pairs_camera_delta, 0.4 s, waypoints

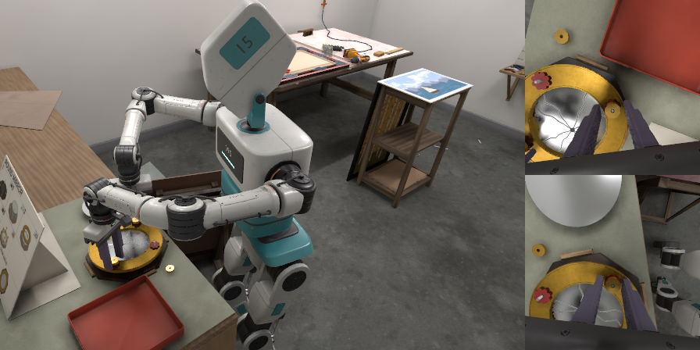R -437 152 1299, -7 82 56, 93 -14 33, 33. L -450 257 1144, -7 83 56, -33 51 -79, 41. Base. Camera 969, 7 -82 -56

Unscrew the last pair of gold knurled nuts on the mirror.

R: position x=+0 y=+0 z=+0 grip=-32 | L: position x=+0 y=+0 z=+0 rotation rx=+0.0 ry=-0.1 rz=+0.0 grip=-40
